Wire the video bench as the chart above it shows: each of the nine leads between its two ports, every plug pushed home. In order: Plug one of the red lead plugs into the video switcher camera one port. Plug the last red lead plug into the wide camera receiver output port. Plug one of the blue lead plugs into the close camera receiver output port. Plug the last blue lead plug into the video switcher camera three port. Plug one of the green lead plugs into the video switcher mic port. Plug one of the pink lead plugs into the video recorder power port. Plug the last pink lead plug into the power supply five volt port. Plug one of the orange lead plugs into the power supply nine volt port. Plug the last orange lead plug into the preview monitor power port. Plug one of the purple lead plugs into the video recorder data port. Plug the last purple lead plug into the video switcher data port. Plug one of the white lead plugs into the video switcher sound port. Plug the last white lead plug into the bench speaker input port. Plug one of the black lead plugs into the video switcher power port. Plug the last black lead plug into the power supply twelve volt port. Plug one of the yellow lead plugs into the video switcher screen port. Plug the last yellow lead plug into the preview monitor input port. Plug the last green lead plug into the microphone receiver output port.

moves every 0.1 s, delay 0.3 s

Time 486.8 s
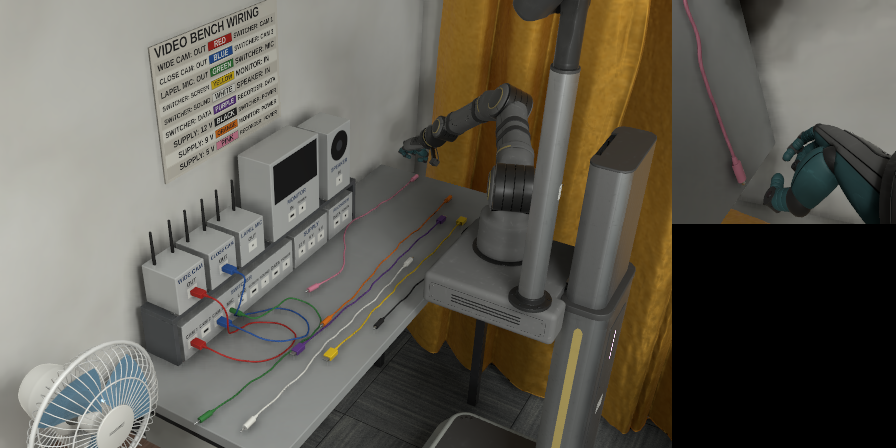C531 R559771794517586549410493544011t514523590i515556591m505536563e604687701

hold
hold
R500500500
hold
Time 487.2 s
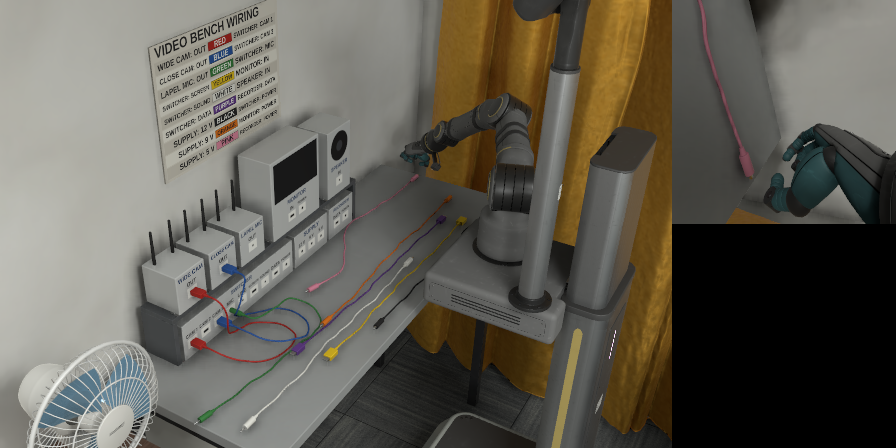C531 R560775797517585549410493544011t514523590i515556591m505536563e605695703

hold
R499503499500501500500
R499507499500503500500
R498514497500505500500
R497520497500506500500
R497523496500506500500
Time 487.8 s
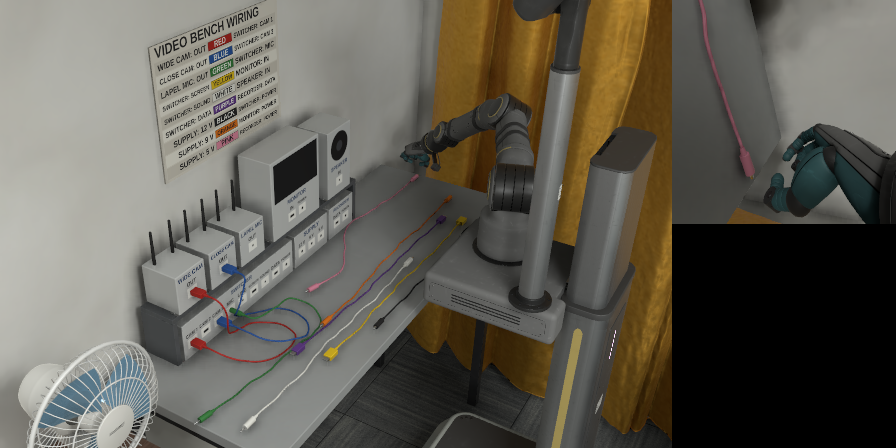C531 R561776797517585549411492544011t514523590i515556591m505536563e605695704

R497522497500505500500
R498518498500504500500
R499513499
R500509500
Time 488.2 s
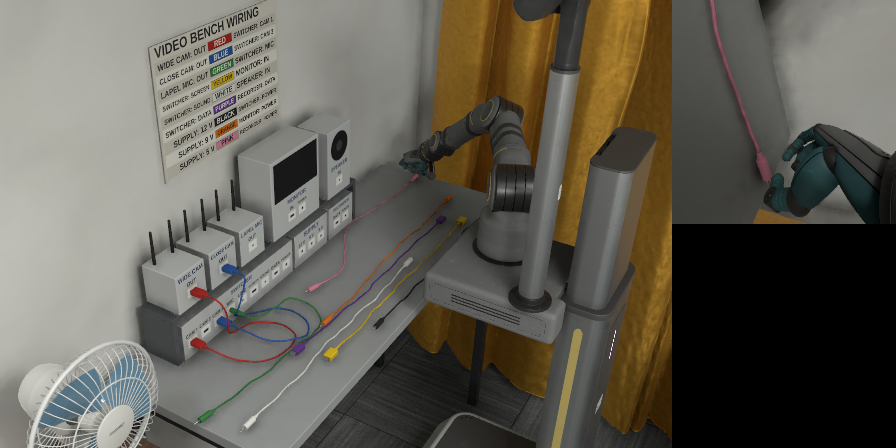C531 R560783795520585548414492550011t514523590i515556591m505536563e601696704

R500506499
R500503500
hold
hold
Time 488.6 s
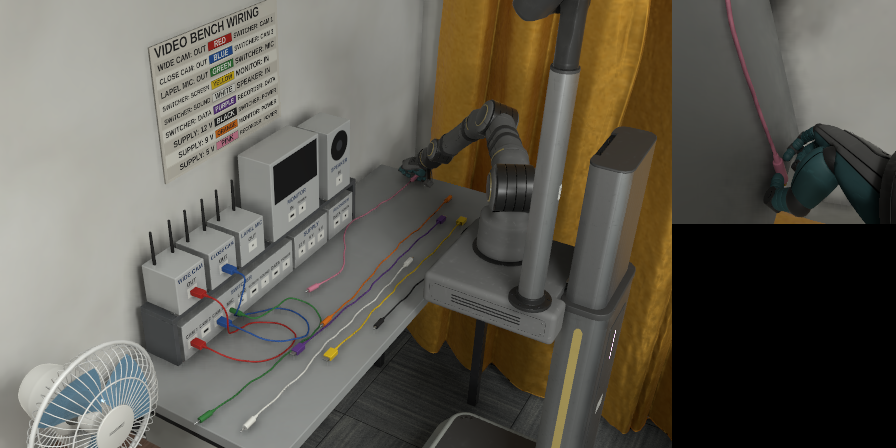C531 R560788795522585547415492553011t514523590i515556591m505536563e598699705

hold
Rt500504500i500495500
hold
Rt500504500i500495500
Ri500495500
Ri500495500
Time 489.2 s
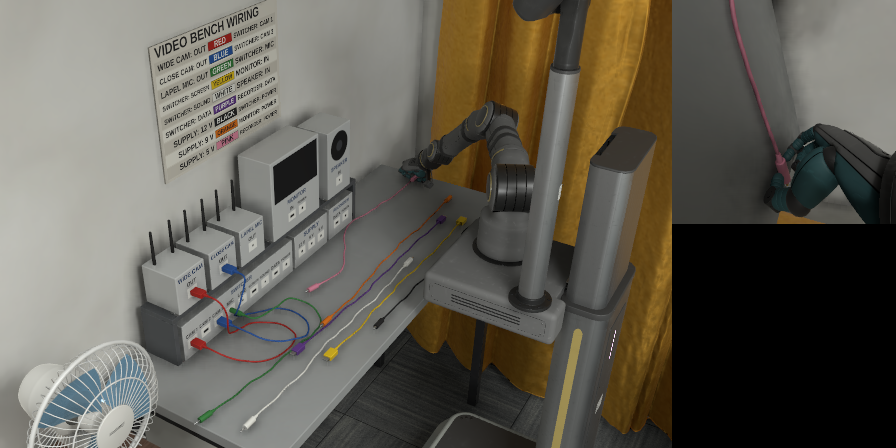C531 R560788795522585547415492553010t514524590i515555591m505536563e598700705

Rt500502500i500497500
Rt501500499i501498498m500500499
Rt501504497i501495496m500500497
Rt501507496i502492495
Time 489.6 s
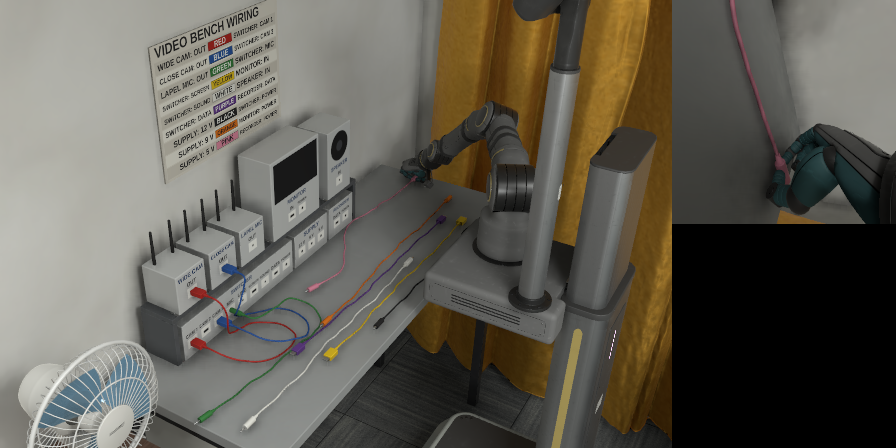C531 R560788795522585547415492553003t514527590i515549592m505536563e598700705

Rm500500497
Rt501509497i502492497m500500497
hold
Ri500491496m500500497
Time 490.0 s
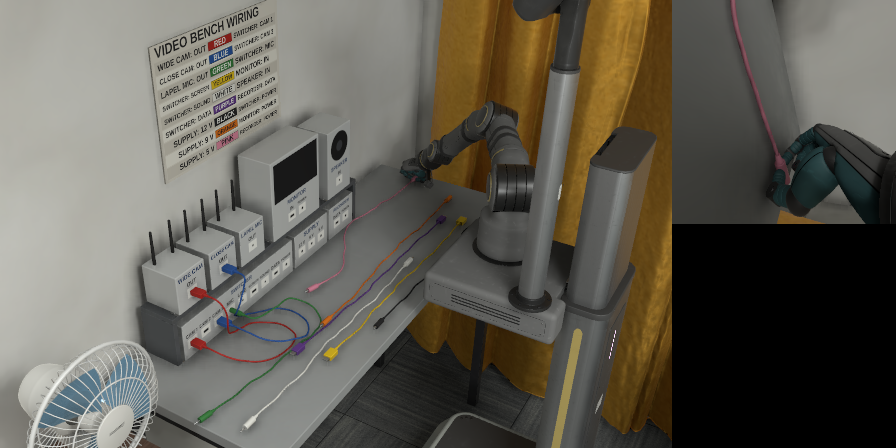C531 R560788795522585547415492553002t515527589i516548591m505536560e598700705

hold
hold
Rt501507497i501492496m500500498
Rt501505498i501495497m500500498
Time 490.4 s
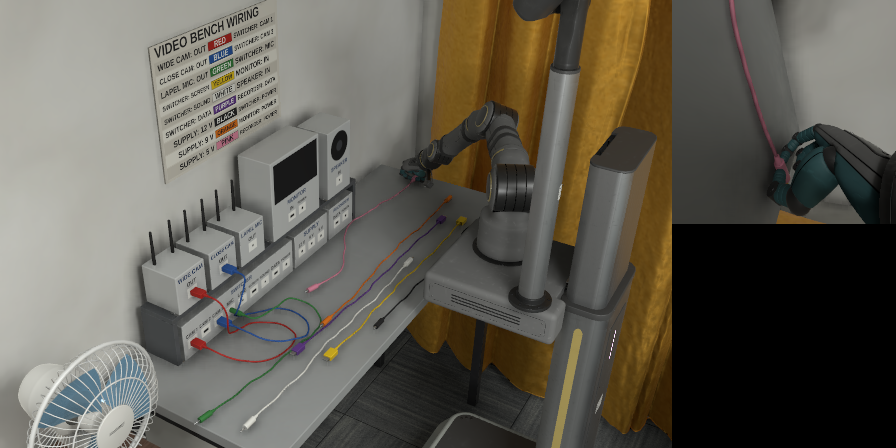C531 R560788795522585547415492553002t514528590i517548592m505537557e598700705

Rt501504499i501496498
R499499500t501505498i501495497m500501499
R499497500m500501499
R500494500i501494497
